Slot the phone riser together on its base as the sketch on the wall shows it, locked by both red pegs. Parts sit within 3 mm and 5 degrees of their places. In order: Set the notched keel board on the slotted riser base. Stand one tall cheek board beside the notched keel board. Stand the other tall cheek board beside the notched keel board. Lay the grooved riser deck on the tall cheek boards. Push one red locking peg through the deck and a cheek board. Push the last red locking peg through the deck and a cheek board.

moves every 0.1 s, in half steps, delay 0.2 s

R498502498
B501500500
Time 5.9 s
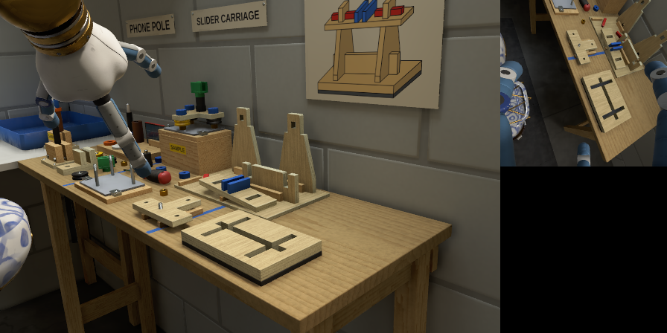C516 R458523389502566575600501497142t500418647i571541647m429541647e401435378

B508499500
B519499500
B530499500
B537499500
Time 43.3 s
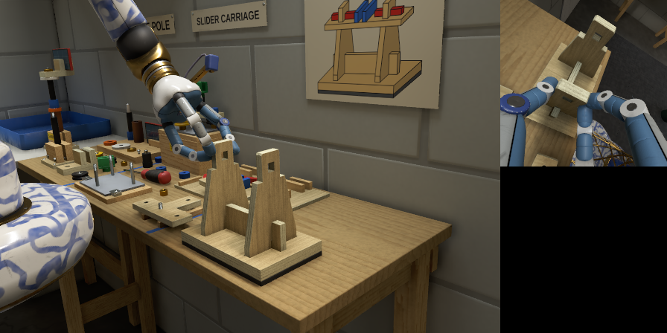C516 R481545428552569450427504431025t500456653i508506644m493505643e416437424

Rt500495497i501500501m498501502
Rt500495497m500499502
Ri498498501
Rt500502498i499499501m500499501
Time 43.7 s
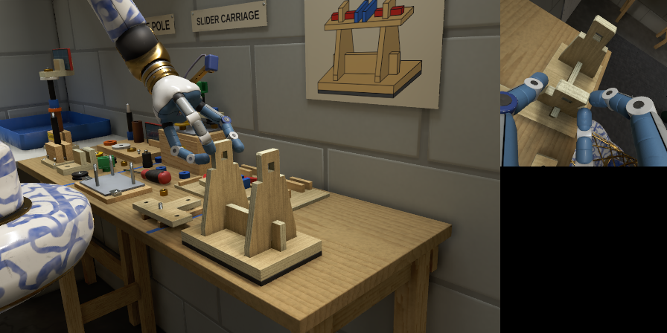C516 R481545428552569450428504431041t500445650i513508644m488508644e416437424

Ri499499501m500500501
Rt500503499i500500501
hold
hold
R492490503
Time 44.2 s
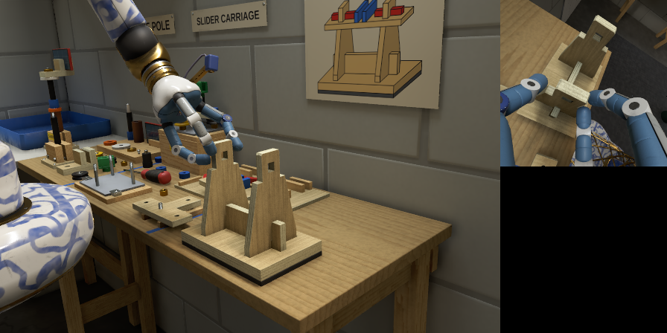C516 R481545428552569450428504431038t500447647i512507646m488507646e416437424

R487476508
R483462512
R484450520
R494446535502490500500
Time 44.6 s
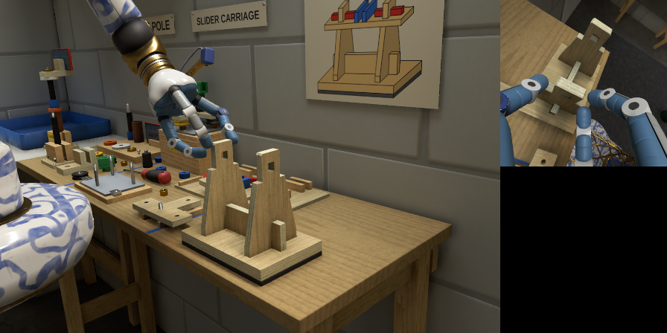C516 R480542429552569450428504431038t500447647i512507646m488507646e414436422

R503450548502478502500
R508468553504462504500
R510488551507450505500
R512502549507444505500
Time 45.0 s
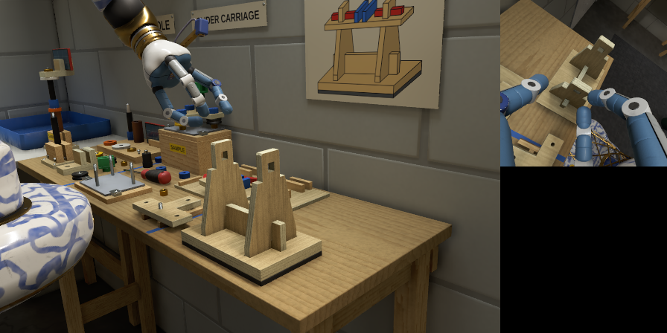C516 R478530438557570458437505423038t500447647i512507646m488507646e409434414

R514512551505444506500
R518520552505442507500
R524524554505442509500
R524528548505442509500
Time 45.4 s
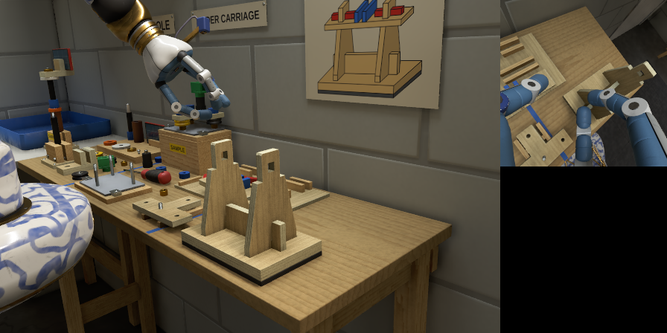C516 R481530450565574486473506404038t500447647i512507646m488507646e405432408

R519534540503444510500
R512542531503442510500
R506546521503442508500
R499550512501444508500
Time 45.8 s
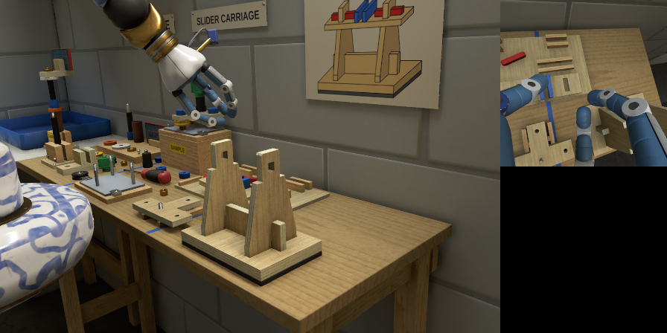C516 R486536461559579515516507402038t500447647i512507646m488507646e407432408

R493558507499448510500e527508529
R490562503499452508500e531512539
R488562503499458506500e535516542
R499556506498474504500
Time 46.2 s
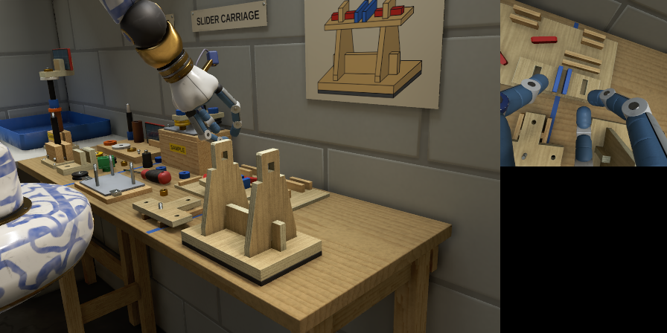C516 R485547465543582537554509416038t500447647i512507646m488507646e413434412

R505550511498488502500
R505532509
hold
hold
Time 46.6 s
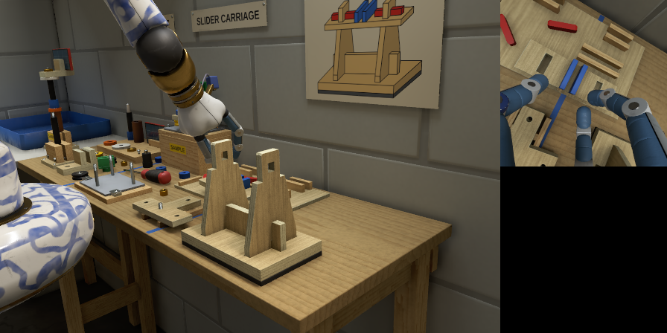C516 R485558467535584542567510426038t500447647i512507646m488507646e421438423

hold
hold
R509528507502500500500
R520552514504500498500
R522558518
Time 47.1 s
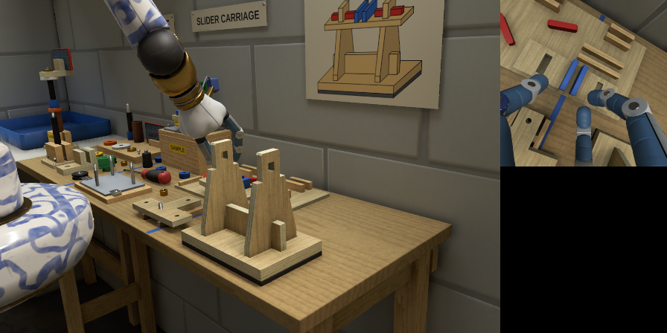C516 R485558467535584542567510426038t500447647i512507646m488507646e421439424

R518548514
R514538513
R510530513502500500500
R503522512
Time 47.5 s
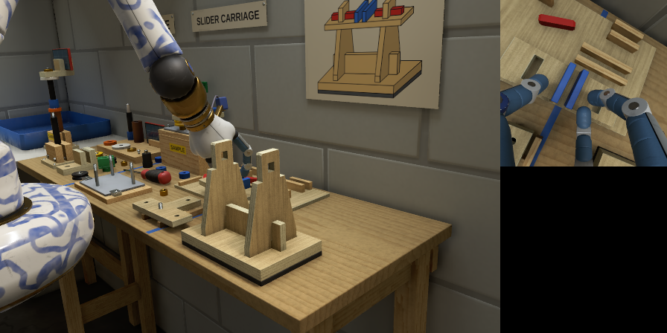C516 R489569471536583544567510426038t500447647i512507646m488507646e428447437

R501512508
R498506504
hold
hold
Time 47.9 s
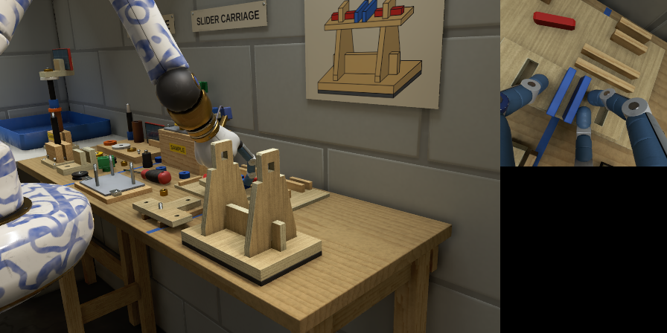C516 R490573473535582544567511426038t500447647i512507646m488507646e430451442

hold
Rt500517500i489493494m511494494
Rt500507504
Rt500507504i490494495m510494495
Rt500507503
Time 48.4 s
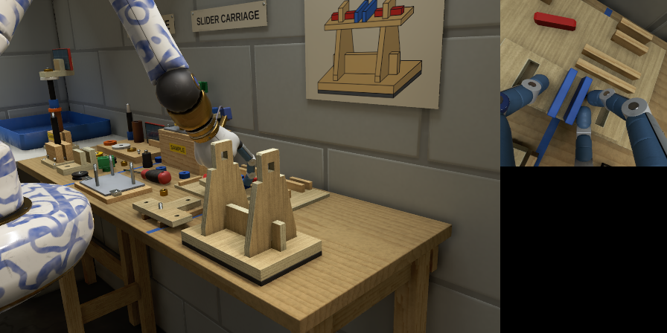C516 R490573473536582544567511426031t500451647i510506645m490506645e430451442

Rt500513501i493498497
Rt500514500
Rt500516498
Rt500516498
